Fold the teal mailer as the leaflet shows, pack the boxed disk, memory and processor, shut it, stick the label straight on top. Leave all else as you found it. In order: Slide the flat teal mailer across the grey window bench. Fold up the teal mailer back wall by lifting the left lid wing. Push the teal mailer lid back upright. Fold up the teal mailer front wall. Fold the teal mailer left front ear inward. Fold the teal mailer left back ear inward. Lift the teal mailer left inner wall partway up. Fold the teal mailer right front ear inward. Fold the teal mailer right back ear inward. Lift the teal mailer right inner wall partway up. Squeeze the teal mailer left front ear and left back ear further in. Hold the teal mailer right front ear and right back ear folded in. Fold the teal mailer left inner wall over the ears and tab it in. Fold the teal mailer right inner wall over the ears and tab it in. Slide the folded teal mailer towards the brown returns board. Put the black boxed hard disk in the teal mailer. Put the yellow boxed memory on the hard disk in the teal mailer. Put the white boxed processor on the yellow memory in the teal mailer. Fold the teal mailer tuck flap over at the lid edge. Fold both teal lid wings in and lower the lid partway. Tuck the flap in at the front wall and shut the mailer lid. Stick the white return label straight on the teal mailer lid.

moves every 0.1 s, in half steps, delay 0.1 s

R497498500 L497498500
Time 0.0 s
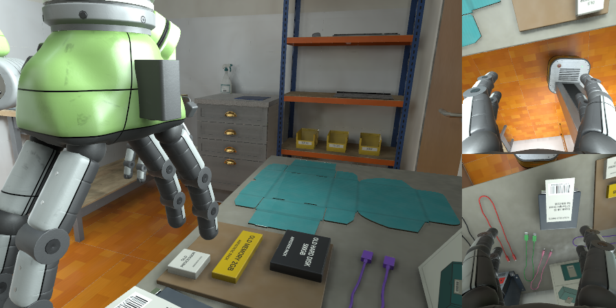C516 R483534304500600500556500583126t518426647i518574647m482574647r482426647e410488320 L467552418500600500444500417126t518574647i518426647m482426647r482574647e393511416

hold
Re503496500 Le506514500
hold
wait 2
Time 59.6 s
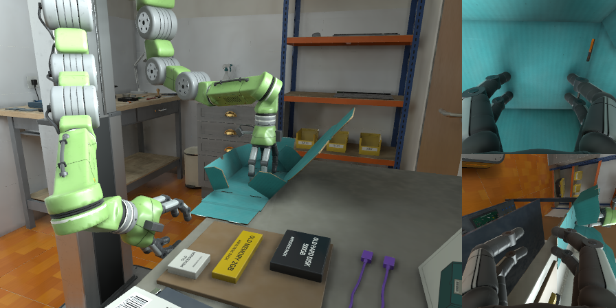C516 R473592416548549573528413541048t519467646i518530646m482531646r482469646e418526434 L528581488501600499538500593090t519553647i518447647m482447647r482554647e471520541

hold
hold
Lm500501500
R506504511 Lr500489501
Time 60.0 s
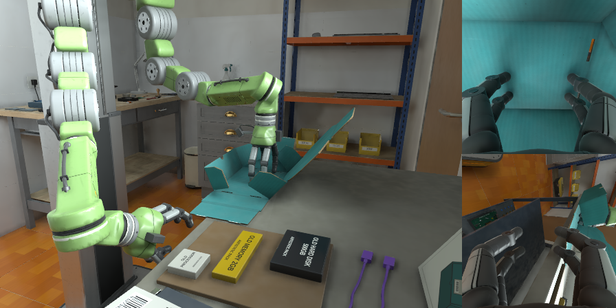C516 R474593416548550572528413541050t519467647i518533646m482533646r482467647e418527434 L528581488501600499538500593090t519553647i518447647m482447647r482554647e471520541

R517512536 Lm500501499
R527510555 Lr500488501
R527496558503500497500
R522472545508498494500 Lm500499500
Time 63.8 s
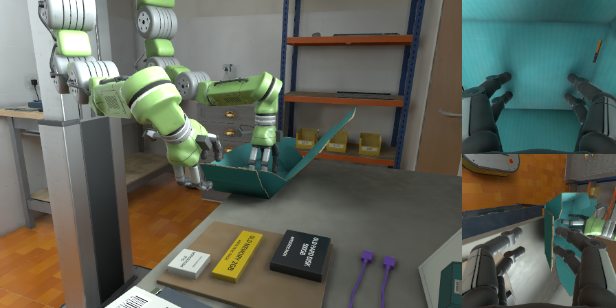C516 R490556426528573563529431567048t519468646i518531646m482531646r482469646e424512447 L528581488501600499538500593089t519553647i518448646m482446647r482554646e471520541

R550456512462498517500i500502501m500503501 Lm500498500
R541472533463500515500r500499500
R533484550463500515500 L495522512496500505500m500499499
R530492560463500515500 L497516513484500510500i500506502
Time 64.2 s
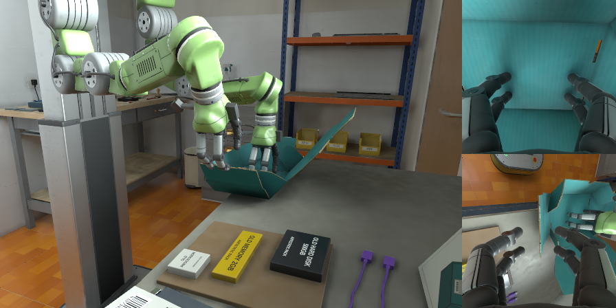C516 R500549429517590541535456583050t519467646i518533647m482533647r482467647e431507452 L528581488501600499538501593089t519553647i518448646m482445647r482553646e471520541

R527496566462500517500 L498510514473500516500i500504501m500501500r500497502
R529498570462498517500 L500506516465500520500i500497500m500502500
R531504574463498515500 L501506514462500520500t499501500i500495499
R532510576463500515500 L501506511462502520500i500495499
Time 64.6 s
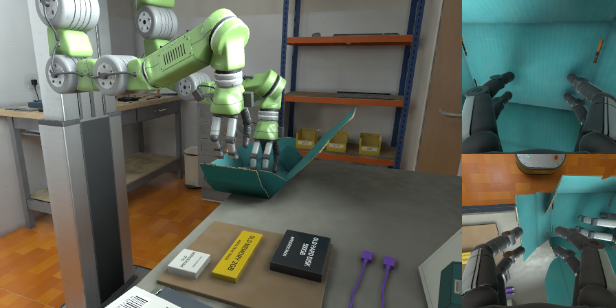C516 R506549443505599512538487592050t519467646i518533647m482533647r482467646e436509465 L529578489493598480537521590085t519552646i518451647m482446646r482552646e471521547

R529522570463500515500e524500552 L501510508467502517500
R525538556463500515500e525506545 L499514504478502513500
R517564536463500515500e518522540 Lt500503500i500499500r500500501
R506588511464500514500
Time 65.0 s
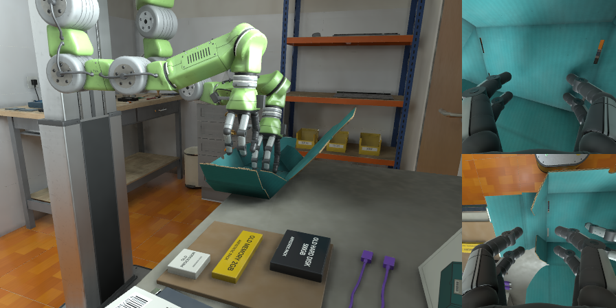C516 R510554454495599488538513592050t519467646i518533647m482533647r482467646e439509473 L529577490488594468535535587087t518551646i518448647m482446646r482551647e472522550

R498602490468500512500 Lr500501501
R493606481479500509500 Lt500504501
R491594479489500504500 L493500505
R495566485 L493460515493500508500t499504501r500501502
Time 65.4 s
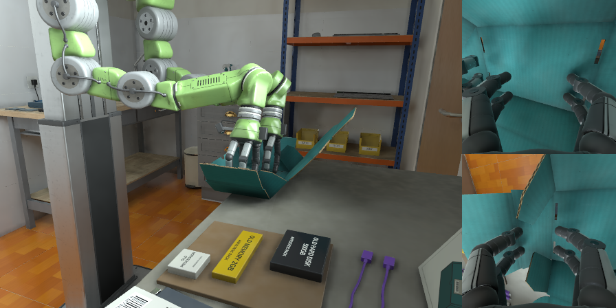C516 R509576452486594469536534587050t519467646i518533647m482533647r482467646e441521478 L529576490487594468535535587089t518553647i518447647m482446646r482552647e472522551

R495540493 L496426526492490509500t500505500i500498500m500499501r500503501
R493522499500500500500 L500414534493478515500t500501499m500499500r500502499
R491520498499500502500r500501500 L500434537494472519500i500497499m500498500r500503498
Ri500506502m500506502 L504452530494468522500i500498500
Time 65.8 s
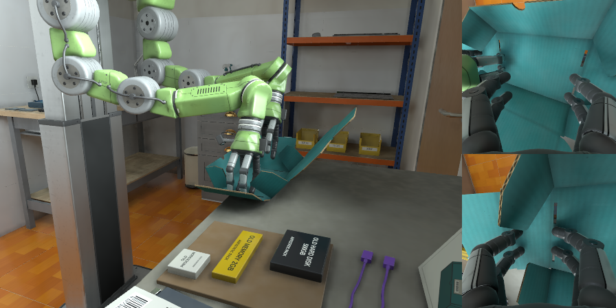C516 R510579452488594469537533587045t519467646i518528645m482528645r482466646e441522478 L529564495484591463524540588094t518556647i518446647m482445647r482554648e471518553

Ri500508502m500508502 L505462525496466523500t500501500i500497500m500498500r500503499
Ri500509503m500509502 L505470525496468523500m500498500r500502500
Ri500510503m500510502 L506474524496468523500t500503500i500497500m500497500r500503500
Ri500511503m500511502 L506480524498468524500
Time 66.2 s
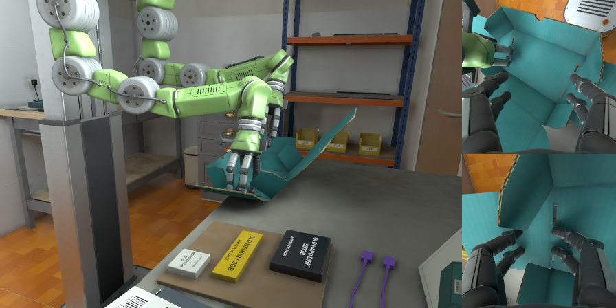C516 R510579452488594469536533587045t519467646i518528645m482528645r482467646e441522478 L530556501480587455497545589098t518557646i518443647m482443647r482557646e472513557

Ri500512503m500512503 L506482521499468526500t500504500i500497500m500496500r500504500
R490518496i500513503m500513503 L506486521499470526500r500503500
Ri500514503m500514503 L507490519500472524500t500503500i500497500m500497500r500503500
Ri500514503m500514503 L507492519500472524500t500502500i500497500m500497500r500503500
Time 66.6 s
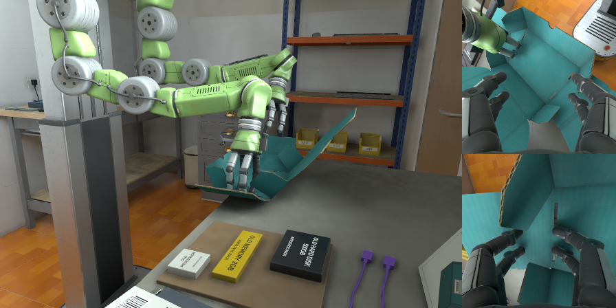C516 R510579451488594469537533587046t519467646i518529645m482529646r482467646e441522478 L531552506475582449466542584105t518561647i518440647m482439647r482561647e474509561

Ri500515503m500514502 L507492519499470526500t500503500i500496500m500497500r500503500
Rm500515502 L507496519501470527500t500503500m500497500r500503500
Ri500516503 L508496518501472527500t500503500i500497500m500497500r500503500
Rm500516502 L508498518501472527500t500503500i500497500m500497500r500503500
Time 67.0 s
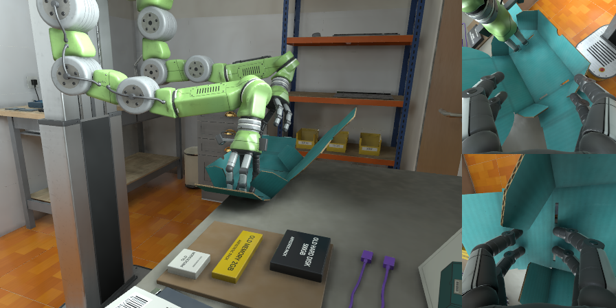C516 R510579451488594469537533587047t519467646i518530646m482530646r482467646e441522477 L532551509472578444444535576112t518565646i518436647m482436647r482564647e475506563

Ri500517503 L508498518501472527500t500503500i500496500m500497500r500503500
Rm500517502 L506500518501472527500t500503500i500496500m500497500r500503500
Ri500518503 L507500519499472526500t500503500i500497500m500497500r500503500
Ri500518503m500518502 L508502518499472526500t500503500i500497500m500496500r500503500
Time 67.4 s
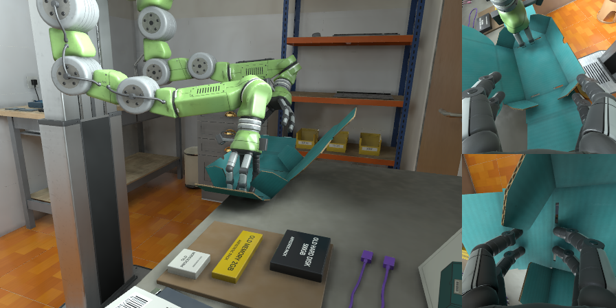C516 R510579451488594469537533587047t519467646i518531646m482531646r482467646e441522477 L534551514469571437423521560122t518569646i518431647m482431647r482569646e477503566

Ri500519503 L508504518499472528500t500503500i500497500r500503500
Rm500518502 L505508515499472528500t500503500i500497500m500497500r500503500
Ri500519503m500519502 L505524512496474526500t500503500i500497500m500497500r500503500
Ri500520503 L502548504489480522500
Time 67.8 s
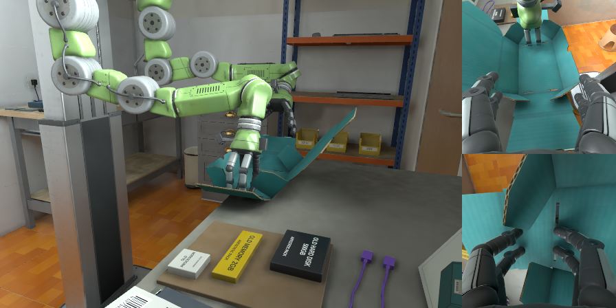C516 R510578451488594469537533587048t519467646i518531646m482532647r482467646e441522477 L536553517469564430410505544126t518573646i518427646m482427646r482573646e479503568

L498556499487488518500
Ri500520502 L497534497492494509500
Rm500519501 L501510498
hold
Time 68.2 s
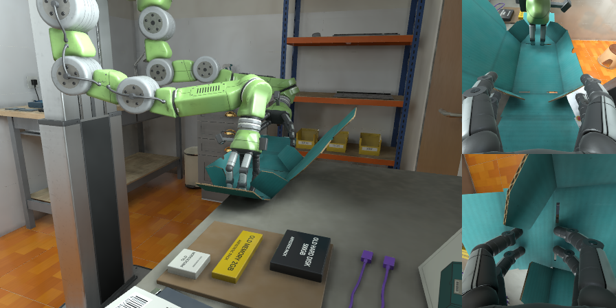C516 R510578451488594469536533587048t519467646i518531647m482532647r482467646e441522477 L535560517468557424408500538126t518574646i518426646m482426646r482574646e480507569

Ri500521501
Rr500499500 L499508492
Ri500521501m500519501e497506503 L501524474500498500500e499524492
Ri500522501 L499532465
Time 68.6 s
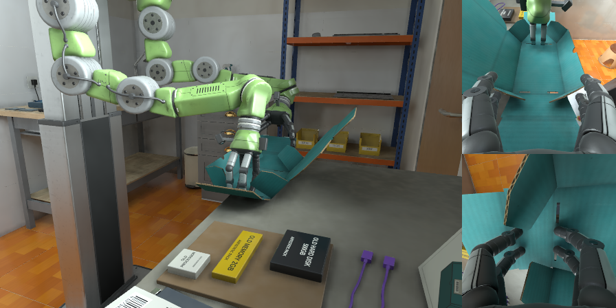C516 R510578451488594469536533587049t519467646i518532647m482532647r482468646e441522477 L535561515469557424408500538126t518574646i518426646m482426646r482574646e480507569

L495528464
L494522471
L495524485
Ri500522501m500520500 L497524495t500494500i500505500m500506500r500494500
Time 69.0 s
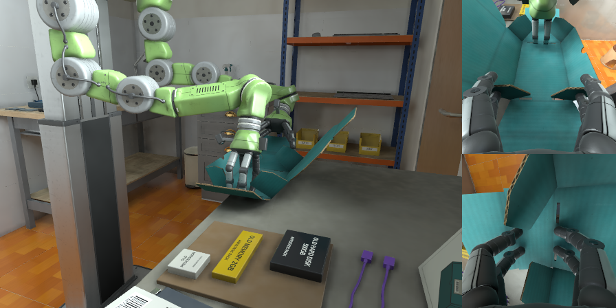C516 R510578451488594469536533587049t519467646i518532647m482533647r482467646e441521477 L535567509469557424407500538126t518574646i518426646m482425646r482574646e480512567

L498514499m500506500e487538502
Ri500523501 L496510499500500500500t500495500i500506500r500494500
Rm500519501r500499501 L493508499500500500500t500497500i500506500m500508501r500493501
Rm500518501 Lt500497500i500506500m500508501r500492501
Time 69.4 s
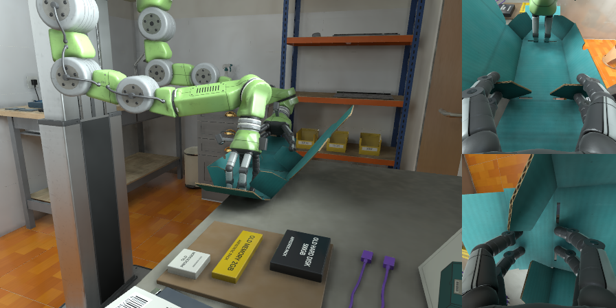C516 R510578451488594469536534587049t519467646i518532646m482534646r482467646e441521477 L535568509470557424407501537120t519567647i518431646m482428645r482569646e480513567

Li500506500m500508501r500492501e487534502
L496508499500500500500t499494500i500506500m500509501r500493501
Ri500524501 Lt499493500i500506501m500509502r500493501
Rm500517502r500499500 L494508498t499492500i500506501m500509502r500493501
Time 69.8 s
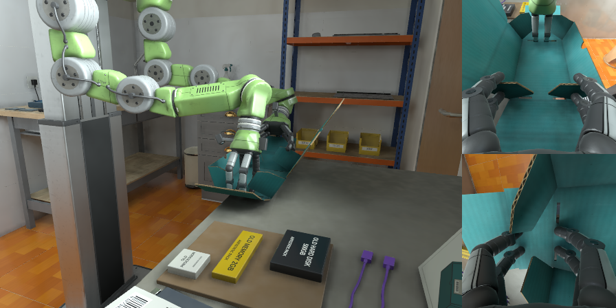C516 R510578451488594469536534587049t519467646i518532646m482534646r482467647e441521477 L534568509471558424407502537105t519560647i518439646m482434645r482564646e479514567

L494508498i500506501m500509502r500493501
L494508498t499495500i500505500m500513501r500493501
Rr500500499 L494508498i500504500m500507501r500493501
Lt500495500i500503500m500511501r500489501
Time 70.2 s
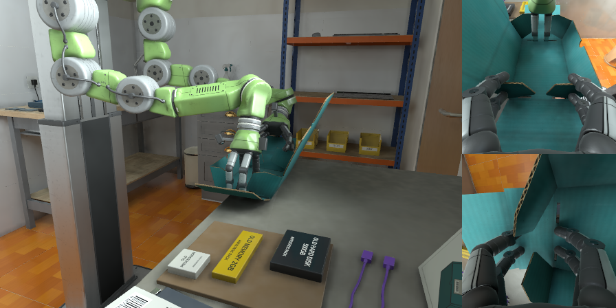C516 R510578451488594469536533587049t519467646i518532646m482534646r482466647e441522477 L534569510471558424407502537090t519552647i518446647m482439646r482559646e478514567

Ri500525501 L494508498i500504500m500508501r500494501
Rm500516502 Lt500495500m500512501r500489501
L495508496i500503500m500514501r500494501
L495508496t499496499i500504499m500514501r500490500
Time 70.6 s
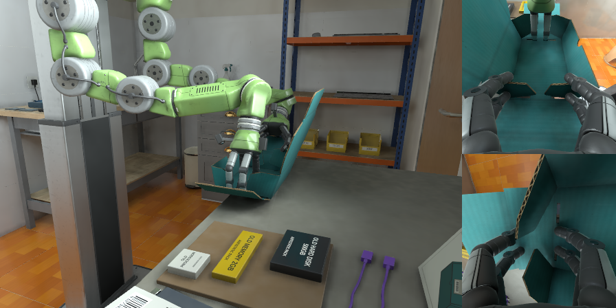C516 R510578451488594469536533587049t519467646i518532647m482534646r482467646e441522477 L534569510471558424407502537080t519547647i518451647m482443646r482554646e478515567

L495508496t499496500i500504500m500513501r500489500
L495508496t499496500i500504500m500514501r500487501
Ri500526500 L495508496t499500500i500501500m500507501r500494501
Rm500515502 Lt500503500i500506499m500507500r500494500
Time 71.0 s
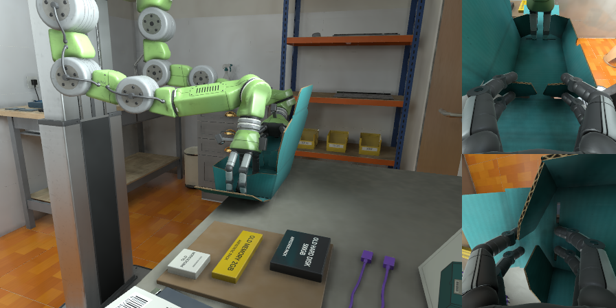C516 R510578451488594469536533587049t519467646i518532647m482534646r482467646e441522477 L533570510471558424407502537067t519542647i518458647m482452646r482547646e478515567

L497508497500500503500t500496499i500514498m500515499r500485499
Lt500492499i500517497m500519498r500481498e500524500
L496508499500502503500t499491499i500513498m500518499r500482499
Lt499491499i500506499m500512499r500488499
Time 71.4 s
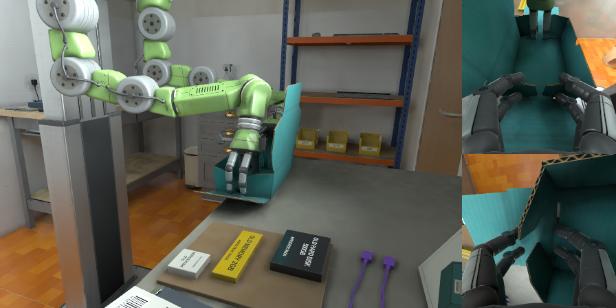C516 R510578451488594469536533587050t519467646i518533646m482534646r482467646e441522477 L533570510470558424407501537050t519537646i518472645m482466645r482533645e478516567

Rm500514502 L498504499499500502500t500495500i500499501m500503501r500497501
Lt500499500i500495501m500498501r500503501
L500502500t500502500i500494501m500495501r500505501
Lt500503501i500494501m500494501r500506501
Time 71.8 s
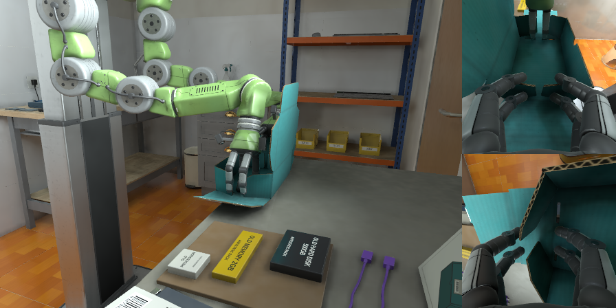C516 R510578451488594469536533587050t519467646i518533646m482534646r482467646e441522477 L533571509470557424407500537044t519532646i518472645m482472645r482528645e478516567

Rm500513502 Li500494501m500494501r500506501
Lr500506501
Ri500525501 Lt499501500i500496501m500495501
Rm500513503 Lm500495501
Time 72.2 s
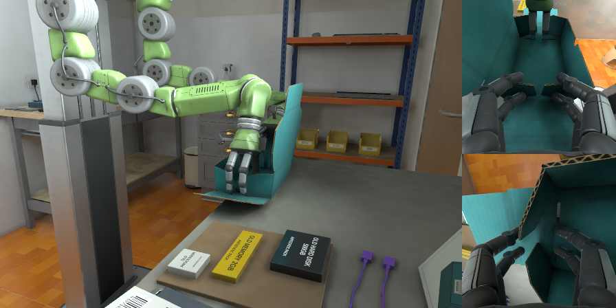C516 R510578451488594469536533587050t519467646i518533646m482534647r482467646e441522477 L533570510470557424407500537052t519535647i518468646m482469646r482532646e478516567

R496520502m500512503 Li500496500r500504500
R497514500499498504500 Lt500501500m500495501
R499508502499498502500m500512502
R499506504497500497500i500521500m500509501 Lr500504501
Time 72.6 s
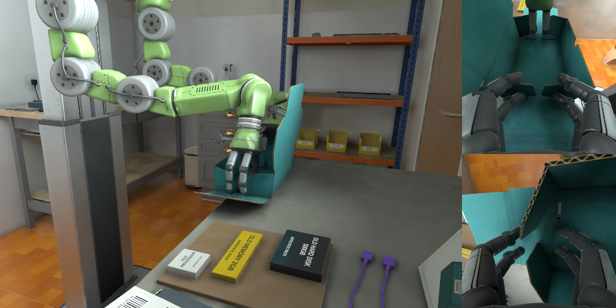C516 R510578450488594468535534587053t519467646i518536648m482536648r482467646e441521477 L533570509470557424407500537054t519537647i518467646m482468646r482533646e478516567

R499506510t500504500i500499500m500500499r500504500
Ri500500499m500498498
R501508508t500505500i500499499r500504500
R499506507t500504500r500504500
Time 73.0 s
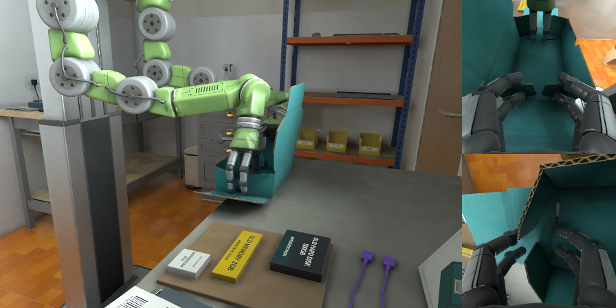C516 R510578452489594467536534587045t519471646i518533646m482534647r482470646e440522478 L533570510470557424407500537054t519537647i518467646m482468646r482534646e478516567

R499504507t500504500m500501500r500504500
R499504504t500504500r500504500
R500506506t500499500r500504500
R500506506r500504500
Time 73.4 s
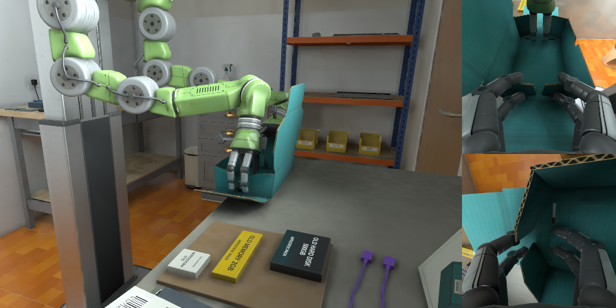C516 R511578453489594467536534587040t519475646i518531646m482533646r482474646e440522479 L533570510470557424407500537054t519537647i518467646m482468646r482534646e477516567

R500506506r500504500
R500506506r500504500
R500506506r500504500
R502506507r500504500
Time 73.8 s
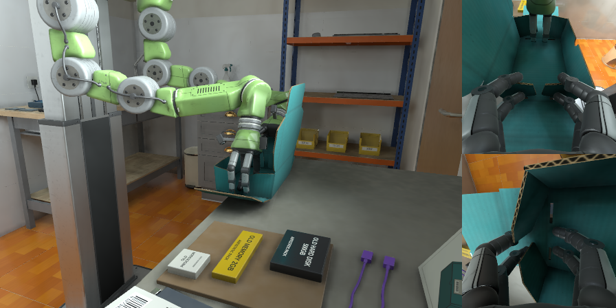C516 R511579454489594467536534587041t519472646i518529645m482530646r482479646e441522479 L533570509470557424407500537054t519537647i518466646m482468646r482534646e477516567

R501508508r500504500
R501508508r500504500
R499508507r500504500
R499508507r500504500
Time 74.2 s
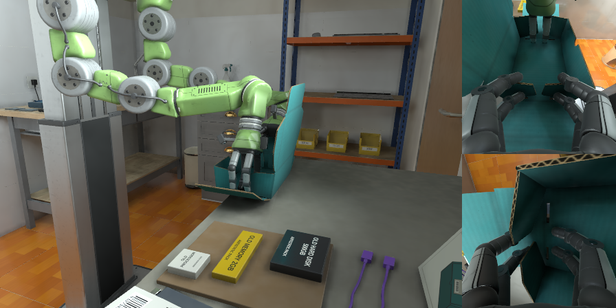C516 R512579455490594467536534587040t519472646i518528645m482529645r482483646e441522479 L533570509470557424407500537055t519537647i518466646m482468646r482534646e478516567

R499508507r500505500
R501510508r500505500
Rr500505500
Rr500505500
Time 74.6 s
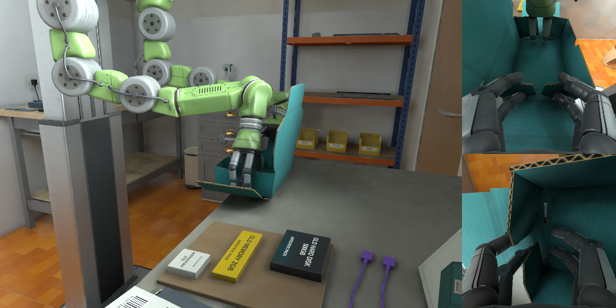C516 R512579456490594467536534587038t519472646i518526645m482528645r482487647e442521480 L533570509470557424407500537055t519537647i518466646m482468646r482534646e478516567

Rr500505500
Rr500505500
Rr500506500
Rt500506499i500495500m500494500r500508496
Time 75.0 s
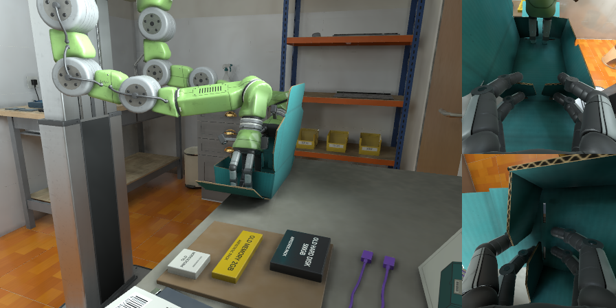C516 R512579456490594467536534587038t519472646i518527645m482528645r482492647e442521480 L533570509470557424407500537055t519537647i518466646m482468646r482534646e478516567

Rt500515496i500482496m500481496r500520489
Rt500523491i500470489m500469488r500528480
Rt500520492i500473489m500472488r500524483
Rt500516493i500480491m500472487r500526483
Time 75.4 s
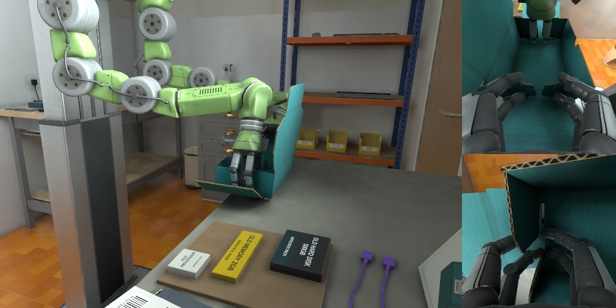C516 R512580456489594467536534587000t519490641i518506639m482517643r482503641e442522480 L533570510470557424407500537054t519537647i518467646m482468646r482534646e477516567

Rt500511496i500487495
Rm500473488r500527483
Ri500486493
Rm500472487r500526481 Le503516500
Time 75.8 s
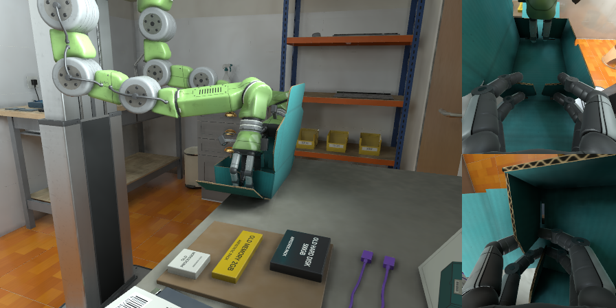C516 R512580456490594468536534587000t519491642i518505640m482517644r482503643e441522480 L533570510470557424407501537054t519537647i518467646m482468646r482534646e477516567

Rr500526481
hold
Rt500511494
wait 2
R499508502502500504500e510486501 Le506490500
R500514503503500508500
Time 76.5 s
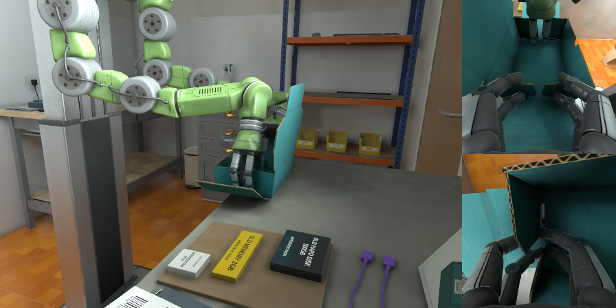C516 R512580456490594468536534587000t519491642i518505640m482517644r482503643e442521480 L533570510470557424407500537054t519537647i518467646m482468646r482534646e477517567

R499520504504500511500r500527480
R497524503504500511500i500487493
R496524502502500510500m500474488
Ri500486493r500527481
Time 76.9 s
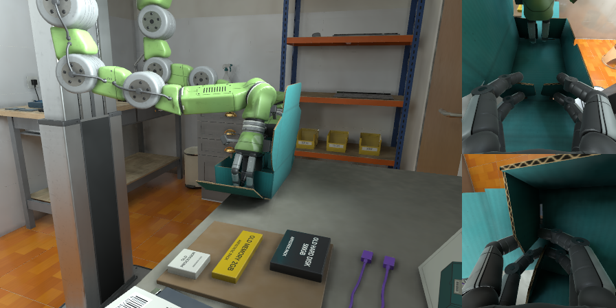C516 R512581457485594470535534588000t519490642i518505640m482515643r482502643e445519479 L533570510470557424407500537052t519535647i518467646m482467646r482534646e478516567

hold
R494522500
L500498503i500496500m500496500
R494526500500500503500e504502501 L512470523t499502500m500495500r500504500e505498510
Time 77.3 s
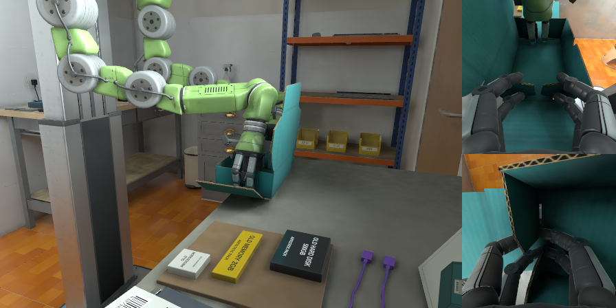C516 R513581457484594470535534588000t519490642i518505640m482514642r482501644e446518479 L533570510470557424407500537053t519536647i518467646m482467646r482534646e478516567

R493528499499500502500e496510502 L523438547m500497500r500503500e511482518
R493528499e497512500 L528428559500502500500r500501500e519472521
Re502510501 L524440558498504499500t500497500i500502500m500502500r500497500e519476521
L522456551498506493500i500505500m500505500r500495500e518484519
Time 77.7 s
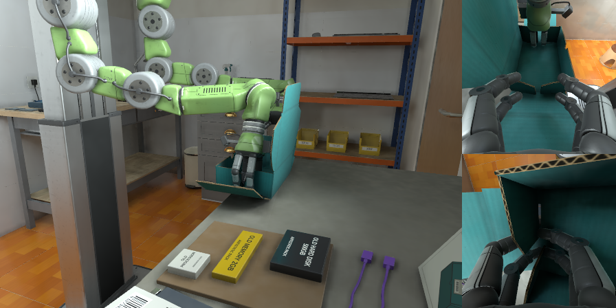C516 R513582457486594469535534587000t519490642i518504640m482513641r482500644e445519479 L537558521469557424407501538057t518537647i518464646m482464646r482536646e480512571

L520468544495510488500t500498500i500502500m500502500r500498500e518486519
L520478538491516479500t500499500m500501500r500499500e518488516
L517488533490520475500t500495499i500506499m500506499r500493499e519494514
L515492532488522474500t500498500i500502500m500502500r500498500
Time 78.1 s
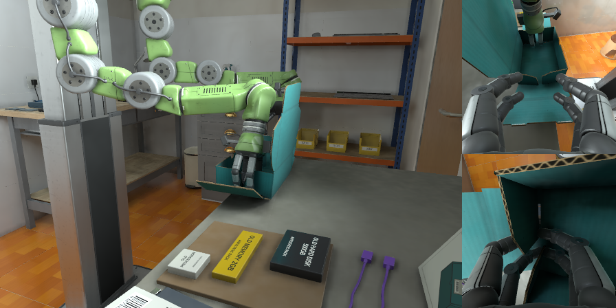C516 R513582457486594469535534587000t519490642i518504640m482513641r482500644e445519479 L541553530470557424413515546050t518533646i518467646m482467646r482533646e484510575

L515494529487522473500t500495500i500504500m500504500r500495500
L515496529488522471500t500496501i500504501m500504501r500496501
L513498527488522471500t500496500
L513498527488522471500t500495500i500504500m500504500r500496500
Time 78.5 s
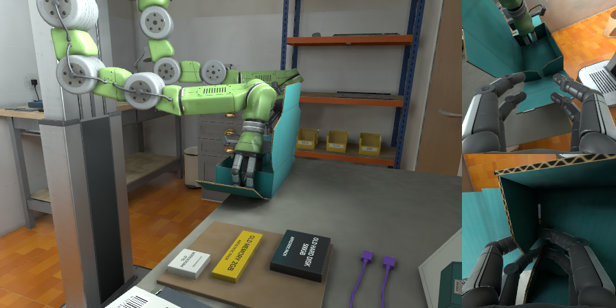C516 R513582457486594469535534587000t519490642i518504640m482513641r482500644e445519479 L543552536469556423424534556041t518528647i518471646m482471646r482528647e486509577

L512502526488522471500t500498499r500497499
L512506523488522471500t500494499i500507498m500508498r500492498
L513508522486522470500t500496500i500504500m500504500r500496500
L511512520486520470500i500503501m500503501
